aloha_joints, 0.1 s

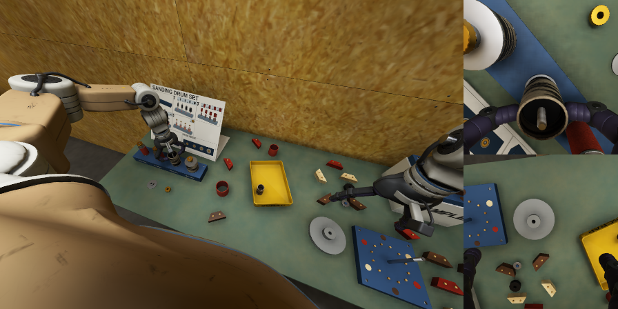R joints 107 28 -98 112 -84 13 83, 357 -201 262, 0 0 -100, 0 100 0, 126, tips 0 -74 146, 0 74 147. L joints 75 65 -97 87 -68 -6 82, 344 481 83, 0 0 -100, -87 49 0, 40, tips 0 30 130, 0 -26 131. Torso joints 644. Base. Head 28 51. Camera 84 37 657, 55 29 -78, 47 -88 0
[1.309, 1.138, -1.700, 1.525, -1.194, -0.098, 1.435, 0.31, 0.000, 0.030, 0.130, 0.000, -0.026, 0.131, 1.864, 0.490, -1.718, 1.952, -1.466, 0.232, 1.456, 1.00, 0.000, -0.074, 0.146, 0.000, 0.074, 0.147, 0.644, 0.000, 0.000, 0.000, 0.488, 0.898]

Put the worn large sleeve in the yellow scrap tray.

[1.360, 1.162, -1.675, 1.568, -1.269, -0.087, 1.457, 0.20, 0.000, 0.024, 0.128, 0.000, -0.014, 0.127, 1.863, 0.490, -1.718, 1.952, -1.465, 0.232, 1.456, 1.00, 0.000, -0.074, 0.146, 0.000, 0.074, 0.147, 0.644, 0.000, 0.000, 0.000, 0.487, 0.898]
